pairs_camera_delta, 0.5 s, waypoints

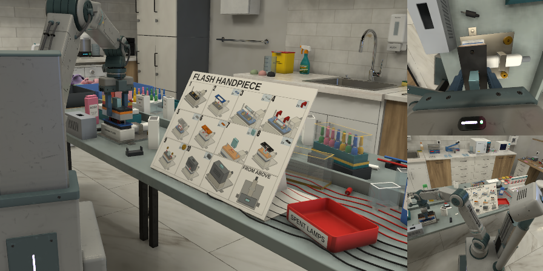R -302 -83 1427, -3 97 24, 76 -14 64, 48. Base. Camera 384, 2 -97 -25

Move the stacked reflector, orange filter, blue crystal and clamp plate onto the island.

position x=+5 y=-66 z=-82 rotation rx=+0.1 ry=+0.0 rz=+0.0 grip=-11 | base forward=+0 left=+0 turn_left=+0.0
